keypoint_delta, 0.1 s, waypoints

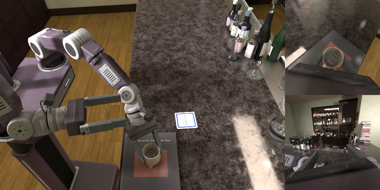R -103 492 419, 98 7 21, 22 -23 -95, 110. L -21 795 436, 28 81 -52, -89 0 -46, 66. Camera 861, -5 72 69, 100 7 0

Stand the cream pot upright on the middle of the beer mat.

R499500500501500500501499500 L505475506508500504490501494
